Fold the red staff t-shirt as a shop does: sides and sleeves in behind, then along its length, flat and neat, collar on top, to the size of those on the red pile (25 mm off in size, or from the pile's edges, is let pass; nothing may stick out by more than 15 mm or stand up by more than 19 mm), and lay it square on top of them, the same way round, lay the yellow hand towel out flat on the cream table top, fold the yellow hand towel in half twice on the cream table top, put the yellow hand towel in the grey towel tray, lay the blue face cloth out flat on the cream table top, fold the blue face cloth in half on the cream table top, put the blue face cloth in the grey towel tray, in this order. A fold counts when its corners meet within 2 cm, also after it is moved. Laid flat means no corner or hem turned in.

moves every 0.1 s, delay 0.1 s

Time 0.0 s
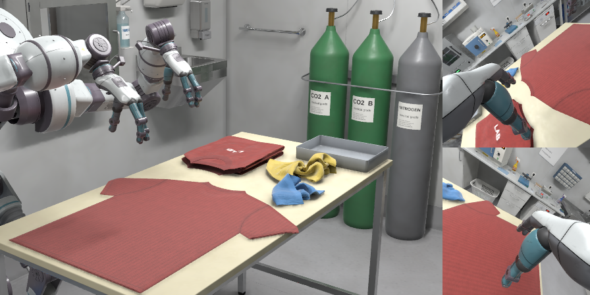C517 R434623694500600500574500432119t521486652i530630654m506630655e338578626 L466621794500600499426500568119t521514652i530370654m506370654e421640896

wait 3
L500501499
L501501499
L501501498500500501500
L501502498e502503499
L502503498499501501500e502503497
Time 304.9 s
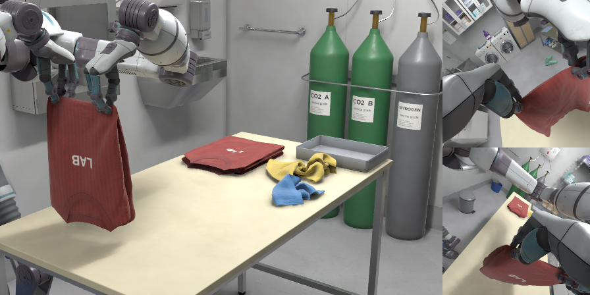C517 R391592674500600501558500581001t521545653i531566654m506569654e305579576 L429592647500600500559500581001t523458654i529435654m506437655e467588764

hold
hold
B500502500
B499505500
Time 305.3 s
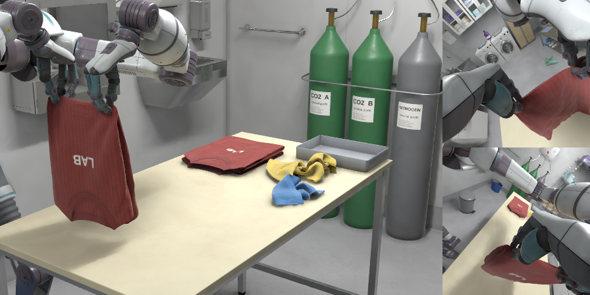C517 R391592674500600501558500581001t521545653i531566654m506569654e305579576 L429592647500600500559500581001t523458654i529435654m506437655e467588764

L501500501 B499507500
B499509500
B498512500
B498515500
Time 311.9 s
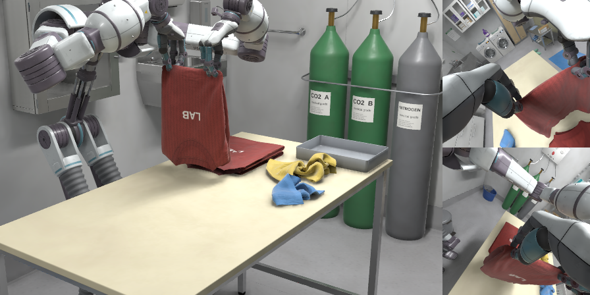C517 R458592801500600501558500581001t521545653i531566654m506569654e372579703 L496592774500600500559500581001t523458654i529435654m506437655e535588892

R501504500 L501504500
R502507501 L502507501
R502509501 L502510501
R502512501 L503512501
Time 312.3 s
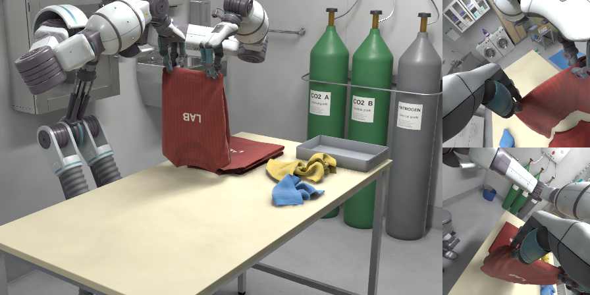C517 R459595801500600501558500581001t521545653i531566654m506569654e372580703 L496594774500600500559500581001t523458654i529435654m506437655e534589892

R503512501 L503512501
R503512502 L503513502
R503512503 L503512502
R504510503 L504509502
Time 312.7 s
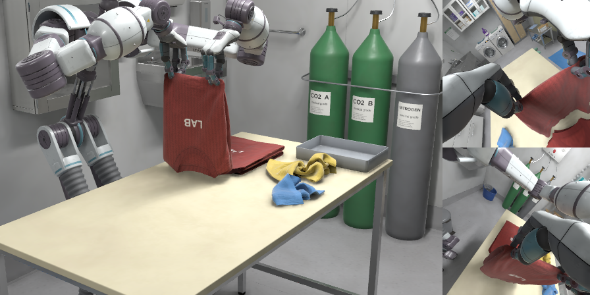C517 R460600802500600501558500581001t521545653i531566654m506569654e373583703 L498600775500600500559500581001t523458654i529435654m506437655e534592894

R504507503499500499500 L504507503
R504504504 L504505505
R504502506500500500500 L504503506
R505501508 L506501507
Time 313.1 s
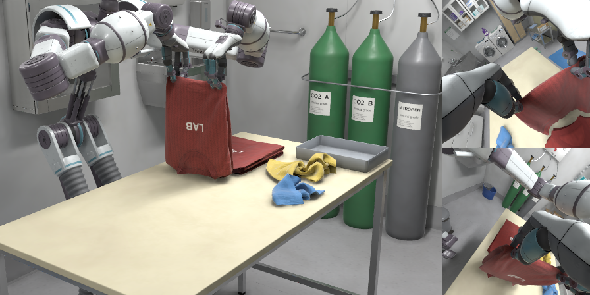C517 R462603804500600500558500581001t521545653i531566654m506569654e375585704 L500603777500600500559500581001t523458654i529435654m506437655e534594897

R506502509 L507501509
R508501510 L508501510
R509501512 L508501511
R509501513e516496503 L509501512
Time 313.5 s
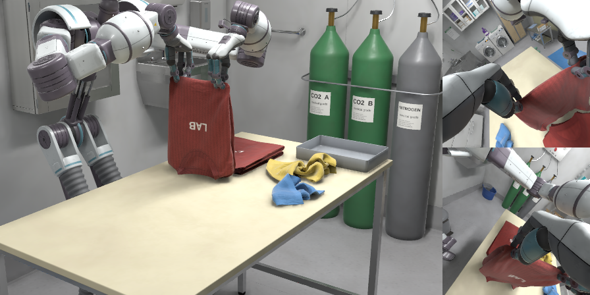C517 R465603807500600500558500581001t521545653i531566654m506569654e380585705 L502604781500600500559501581001t523458654i529435654m506437655e534595900

R509501513 L509501513
R509501512 L509501513e501497515
R509502513 L510502513
R509503513 L510503513
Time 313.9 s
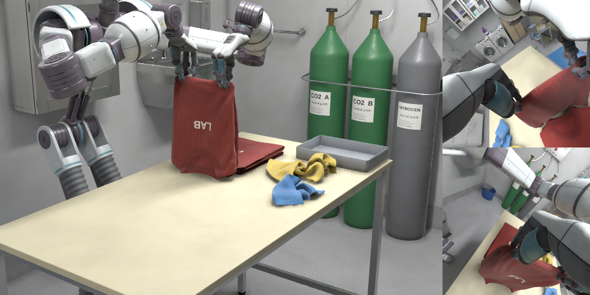C517 R469604813500600500558500581001t521545653i531566654m506569654e387584707 L506604786500600499559501581001t523458654i529435654m506437655e534595907

R510504514499500500500 L510505514
R511506515 L510506514500500501500
R511507516499500501500 L511507515499500501500
R511508516499500501500 L511508516499500501500
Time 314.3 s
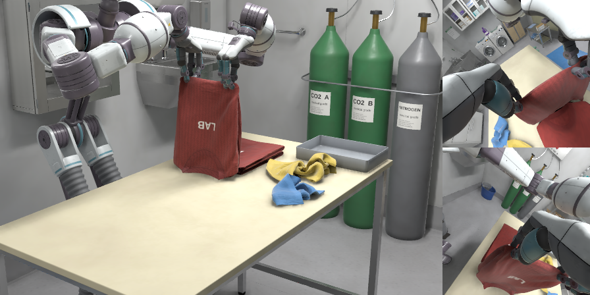C517 R474607820499600499558502581001t521545653i531566654m506569654e398585710 L511607793499600499559502581001t523458654i529435654m506437655e534597915

R511509516498500501500 L511509517499500501500
R511510516498500501500 L511510516498500501500
R511510516498500501500 L512510516498500502500
R511510516498500501500 L511511516498500502500
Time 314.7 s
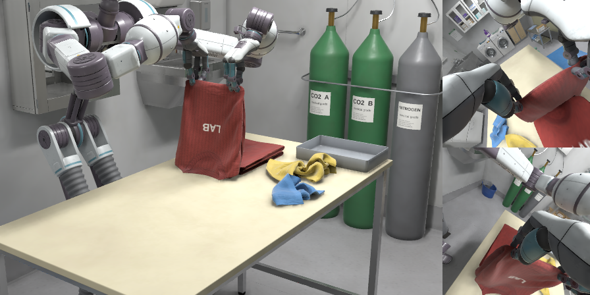C517 R478611826497600496558505581001t521545653i531565654m506569654e406586714 L516611799498600496558504581001t523458654i529435654m506437655e533599922

R511511516498500501500e520498510 L511511516498500501500
R511512516498500501500 L511512516498500501500
R511512516498500501500 L511512516498500502500e494503523
R512515518498500501500 L511515517498500502500
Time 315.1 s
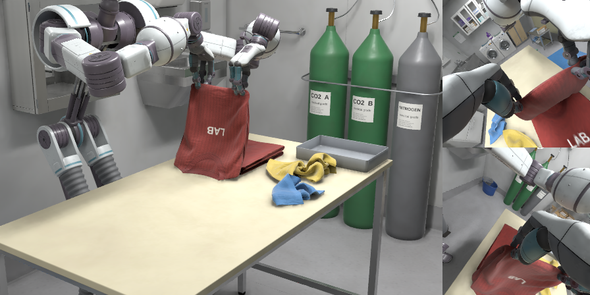C517 R483616833495600493558508581001t521545653i531565654m506569654e415585719 L520616806495600493558508581001t523458654i529435654m506437655e530602931

R512516519497500501500 L513516518497500502500
R512517518497500502500 L512518518497500502500
R511516517497500502500 L512517517497500502500
R510515515497500501500 L511515515498500502500
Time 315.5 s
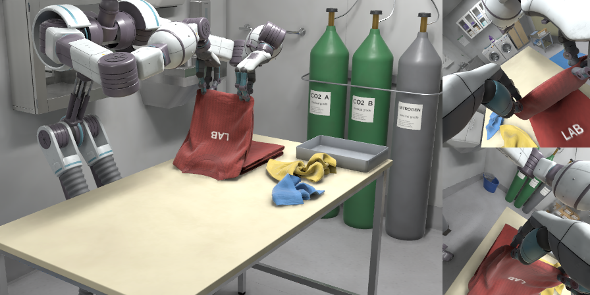C517 R488623840492599489558514580001t521545653i531565654m506569654e425587725 L525623814492599489558514580001t523458654i529435654m506437655e527604941

R508513513498500501500 L508513513498500502500
R506509509499500501500 L506509509
R504506506499500500500 L504506506
hold
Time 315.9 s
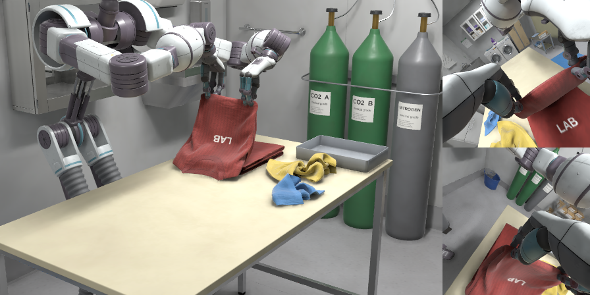C517 R491628845490599486557517580001t521545653i531565654m506569654e432589731 L529628818490599486558517580001t522458654i529435654m506437655e524607948

R500501500500500500500
hold
L500500500
hold
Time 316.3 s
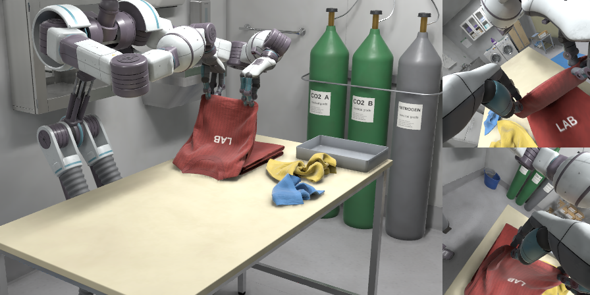C517 R491628846490599486557517580001t521545653i531565654m506569654e433589732 L529628819490599487558517580001t523458654i529435654m506437655e524607949

hold
hold
hold
L500500500499500500500
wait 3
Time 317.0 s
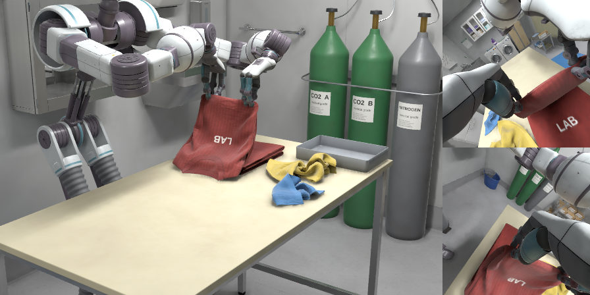C517 R492628846490599486557517580001t521545653i531565654m506569654e433589732 L529628819490598486558517580001t523458654i529435654m506437655e524607949

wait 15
R502500502 L501500502500500501500
R503500505 L503500504
R505501508499500501500 L506501508499500501500
R507501511498500501500 L507502511
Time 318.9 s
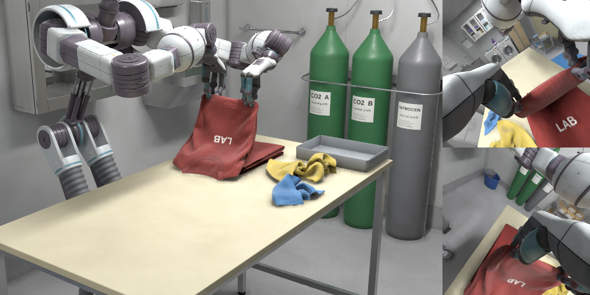C517 R492628847490599486557517580001t521545653i531565654m506569654e433589733 L530628820489598486557518580001t522458654i529435654m506437655e523607950

R509502514498500501500 L509503513498500501500
R511502515498500501500 L510502515498500501500e495496514
R511502516498500501500 L511503516498500502500e495495515
R511502516498500501500 L511503515498500502500
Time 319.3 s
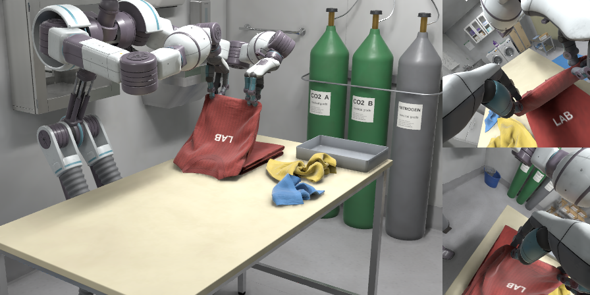C517 R496629852488598483557521580001t521545653i531565654m506569654e440588738 L533629825488598483557521579001t522458654i529435654m506437655e521606955

R510504514498500501500e515495515 L510504514498500502500
R509504513498500501500 L510503513498500501500
R508506512498500501500 L508506512498500501500
R508507512498500502500 L508508512498500502500
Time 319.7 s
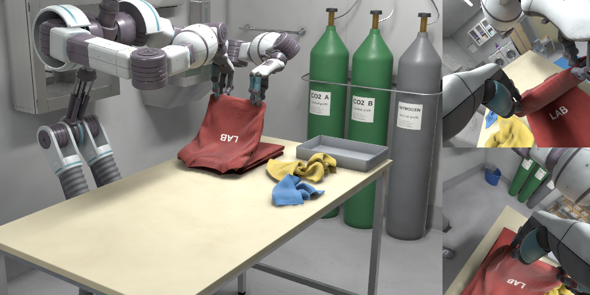C517 R500631858486597480557524579001t521545653i531565654m506569654e446586745 L538631831485597480557525579001t522458654i529435654m506437655e519606960

R507511512498500502500 L508511512497500502500
R508514512497500502500 L508514512497500502500
R508515512497500501500 L507516512498500502500
R507515512497500501500 L507516512498500502500
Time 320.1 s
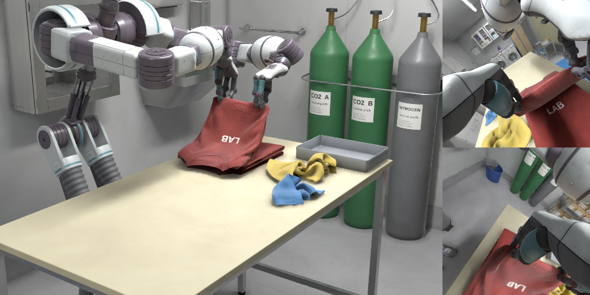C517 R503635863483596477556529578001t521545653i531565654m506569654e452587752 L541635836483596476556530577001t522458654i529435654m506437655e517607964

R506515510498500502500 L506515510497500502500
R505513508498500502500 L506513508
R504510506 L504510505499500501500
R502506504499500500500 L502506503
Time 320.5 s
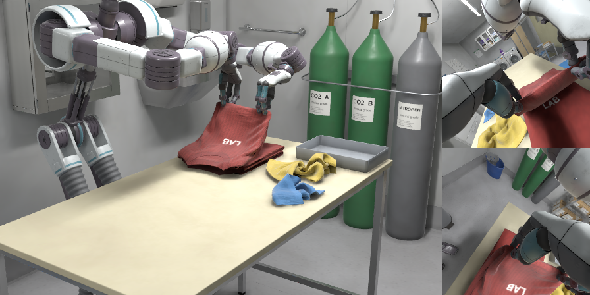C517 R506642867480594473555533577001t521545653i531565654m506568654e456589759 L544642841480594473555534576001t522458653i529435654m506437655e514609967

R501503501 L501503502
hold
R500500500
L500501500499500500500
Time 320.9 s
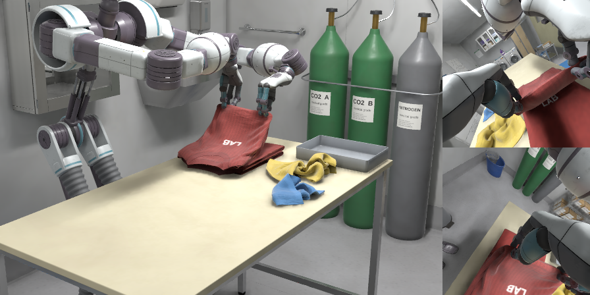C517 R507643868480594472555534576001t521545653i531565654m506568654e456589760 L544644841480594472555534576001t522458653i529435654m506437655e514609967

hold
L500500500
hold
hold
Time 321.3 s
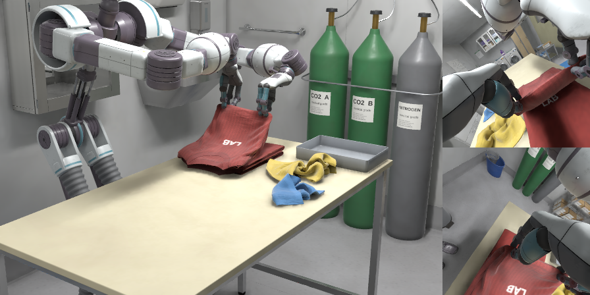C517 R507643868480594472555534576001t521545653i531565654m506568654e456589760 L544644841480594471555535576001t522458653i529435654m506437655e513609967

hold
hold
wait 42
R501502502499500500500 L501502502
R503505504499500501500 L503505504499500501500e499497503
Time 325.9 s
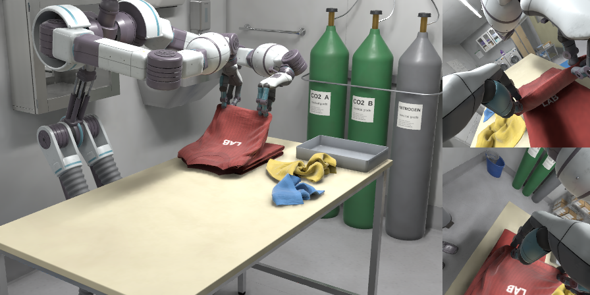C517 R507643868480594472555534576001t521545653i531565654m506568654e456589760 L544644841480594471555535576001t522458653i529435654m506437655e514609967

R505509508498500502500 L505509508498500502500
R507512510497500502500 L507511510497500502500
R509515513496500502500e511499520 L509515512497499502500
R509517514496500502500e512499523 L510517514497499503500
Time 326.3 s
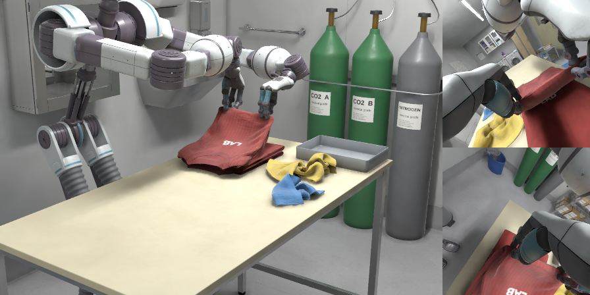C517 R509648872477592469554538575001t521545653i531565654m506568654e459590765 L547648845477592468554539575001t522458653i529435654m506437655e512609969

R509518515496500503500 L510518515496500503500
R509518514496500503500 L510518514496500503500
R509517513496499503500 L509516512496500503500
R508516511496499502500 L507516511497500503500
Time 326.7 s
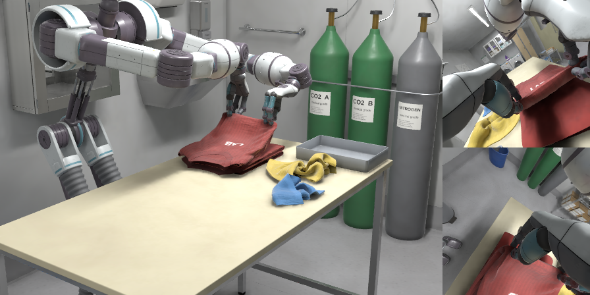C517 R513655878473589463552546572001t521545653i531565654m506568654e464591775 L551655851473589463551546573001t522458653i529435654m506437655e510612971

R506515510496500502500e505512521 L506515510497500502500
R505514509496500502500e503520521 L505514508497500502500
R505515508496500502500e503517521 L506515508496500503500
R505516508495500503500e504510521 L506516508496500503500
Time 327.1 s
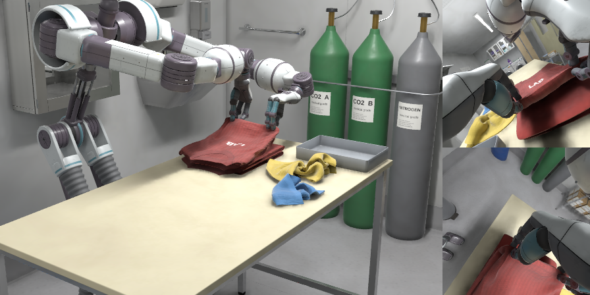C517 R516662882470585458550552570001t521545653i531565654m506568654e466596785 L553662854470586458550552570001t522458653i529435654m506437655e509615971

R506515508495500503500e503513522 L506515508496500503500
R505514508496500503500e501519522 L505514507496500503500
R504512507496500502500e501514519 L504513507497500503500
R503510505497500501500e502505515 L503511505497500502500
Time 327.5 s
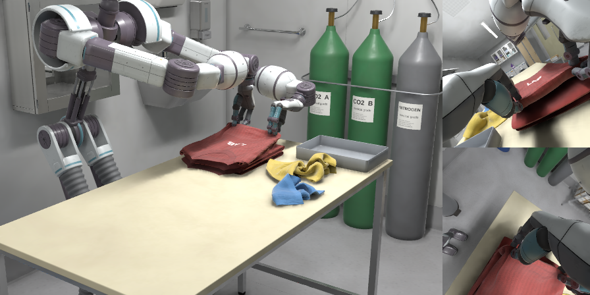C517 R518668885465581453547559566001t521545653i531565654m506568654e467603795 L555668858466581453547558566001t522458653i529435654m506437655e508620969

R502508504498500501500 L502508504498500501500
R502505502498500501500 L502505502499500501500
R501503501
L500501500
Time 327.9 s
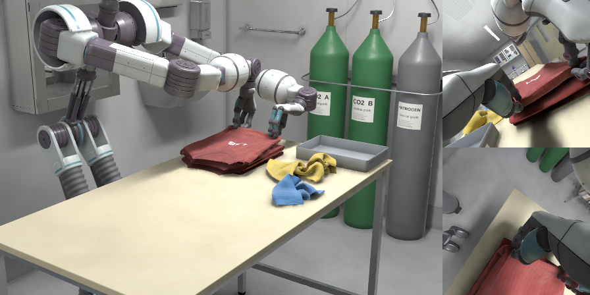C517 R519671886464578450546562563001t521545653i531565654m506568654e468604800 L556671859464579450546561565001t522458653i529435654m506437655e507623967

hold
hold
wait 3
R500503501502499499500t502514496i499492497m500497499 L501503501499500500500t500484495i500509497m500505497
R499505501504499498500t501505498i499501499m500503500 L502506502t500493498i500499499m500496499
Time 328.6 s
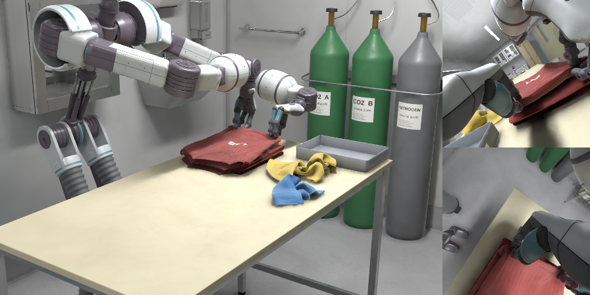C517 R519671886464578450546562564001t521545653i531565654m506568654e468604800 L556671859464579451546561565001t522458653i529435654m506437655e507623968

R499504501504500498500t501494500i499511500m500510500 L502506502t499503499i500489500m500488500
R501501501502500498500t501490500i500514500m500511500 L501502501500500499500t499506500i500487500m501488500
R501500501501500499500t501489501i500513501m499508501 L500500501t499508500i500486500m500486500
R500500501501500499500t500495501i500506501 L500499501501500499500i500493500m500492500
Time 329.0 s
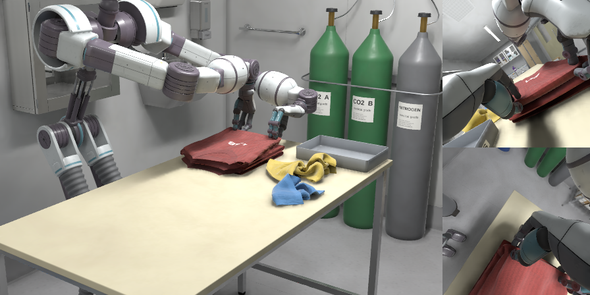C517 R519673886467582453547558567015t521541653i530575654m506577654e467606798 L557673860464579450546561564013t522460653i529426654m506427655e507624967

R500500501501500499500t500499500i500501500m500501500 L501499501502500499500t500502500i500498500m500496500
R501499501502500499500 L501499501502500499500
R502499503503500498500 L502499503502500498500t500499500m500501500
R504499504504500497500 L503499505503500498500t500499500
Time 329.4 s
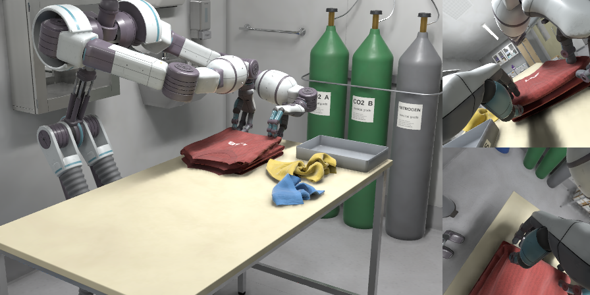C517 R519673887468583455548556568024t522536653i530580655m506580654e467607797 L557673860466580452547559565025t521465653i529419654m506419655e507623968

R505497507505500497500 L505497507504500497500
R506496508506500496500 L506496509504500497500
R506495508507500495500 L507495509505500497500
R506495508508500494500 L507495509505500496500
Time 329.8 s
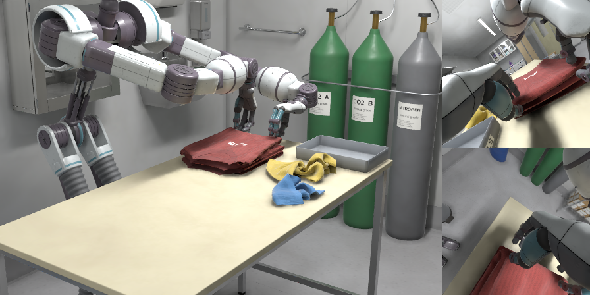C517 R522671891473588462551547572024t522536653i530580654m506580654e466609795 L560672864469585457549553569024t522464653i529420654m506420655e508619970

R504494506508500494500 L505494506506500495500e503486506
R502493503508500494500 L502494504506500496500
R500490500507500495500 L500490500507500495500
R498487497507500495500 L498487497507500495500
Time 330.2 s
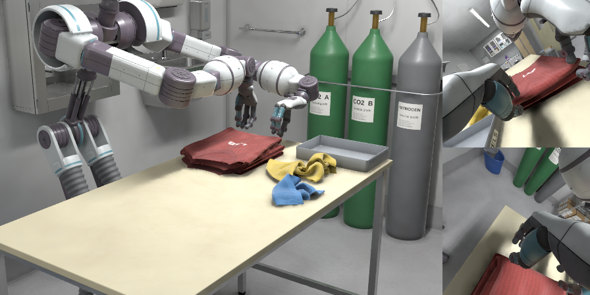C517 R524669893480594472554535576024t522536653i530580654m506580654e464611790 L562670867474589463552545573024t521464653i529420654m506420655e509615971

R496482495508500495500e492501477 L497481495508500494500
R495478493508500494500e492497474 L496477494510500493500
R495474492508500494500e494484470 L494473492511500492500
R494474492508500495500e494480470 L493472491511500492500
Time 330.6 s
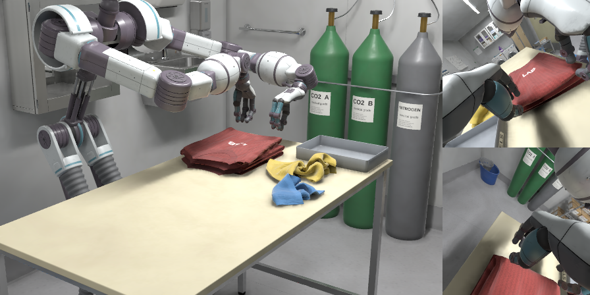C517 R523662892488598482557521580024t522536653i530580654m506580654e461611781 L561662865483595475555530578024t521464653i529420654m506420655e510609973

R495473491508500495500e494478471 L494472491510500493500
R495474492508500495500e494477473 L494473491509500493500
R495477492507500496500e493485477 L494476492508500494500
R495480493505500497500 L495479494507500495500
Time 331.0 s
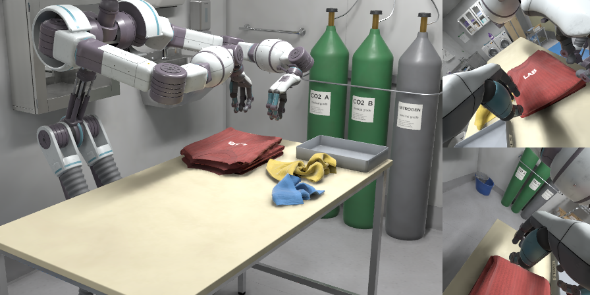C517 R520650889496600494558507581024t522536653i530580654m506580654e458602768 L558651862494599491558511581024t521464653i529420654m506420655e512602973

R497486496504500498500 L496485495506500497500
R499490498 L498489497504500498500
R500496499501500500500 L499496498
hold
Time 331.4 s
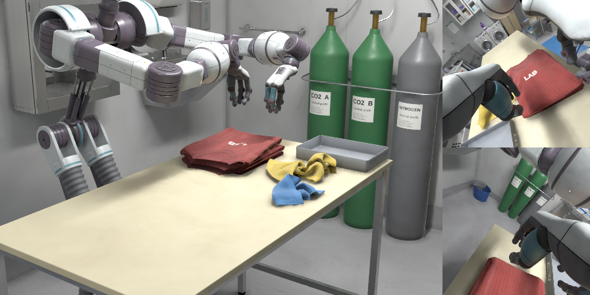C517 R519643887500600500558500582024t522536653i530580654m506580654e456600763 L557643860500600500558500582024t521464653i529420654m506420655e515600971

R500500500 L501500500
hold
hold
hold
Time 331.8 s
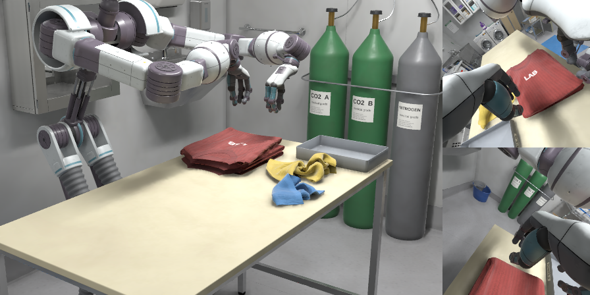C517 R519643887500600500558500581024t522536653i530580654m506580654e456600763 L557643860500600500558500582024t521464653i529420654m506420655e515600971

R499504499 L500504499
R497509499 L500509498
R495516498 L499515496
R493521496 L499520493
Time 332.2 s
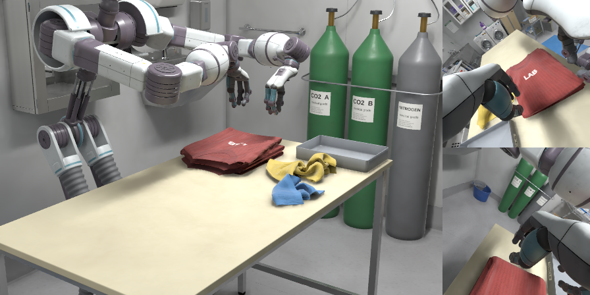C517 R518645887500600500558500581024t522536653i530580654m506580654e455601762 L557646859500600500558500582024t521464653i529420654m506420655e515601970

R492526495 L500526491
R491529495 L500529491e501508494
R491530495 L499529491500501499500
R491529495e490514494 L500528491
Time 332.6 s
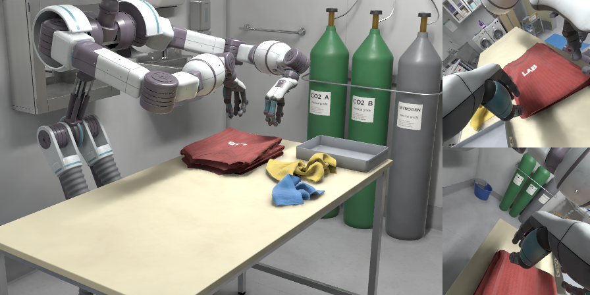C517 R515657885500600500558500581024t522536653i530580654m506580654e452608760 L557657856500600500558500581024t521464653i529420654m506420655e515605968

R491527495e491512495 L499527492
R492523496 L499523493
R494517497 L500517495
R497511498 L500510496
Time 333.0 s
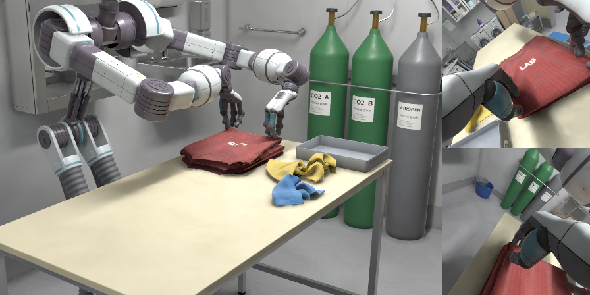C517 R511668883500600500558500581024t522536653i530580654m506580654e447614758 L557668852500600500559500581024t521464653i529420654m506420655e515609964

R499505499 L500505498
hold
hold
hold
R500501500
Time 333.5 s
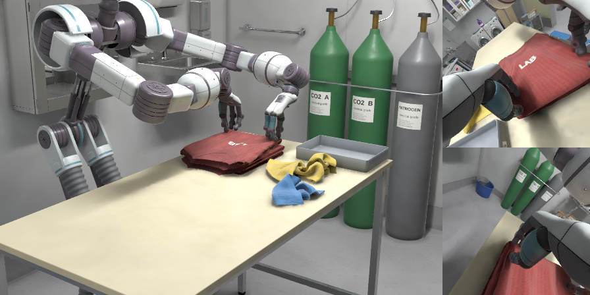C517 R511670882500600500558500581024t522536653i530580654m506580654e446616758 L557670852500600500558500581024t521464653i529420654m506420655e515611963

R500503500 L500502500
R500505500 L499505500
R500505500 L499506501
R500505500 L500506501
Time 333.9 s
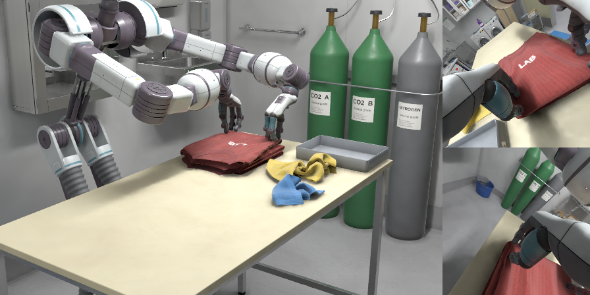C517 R511671882500600500558500581024t522536653i530580654m506580654e446616758 L556671852500600500558500581024t521464653i529420654m506420655e515611963

R500506501 L500505500
R500506501 L500506500
R500506500 L500506500
hold
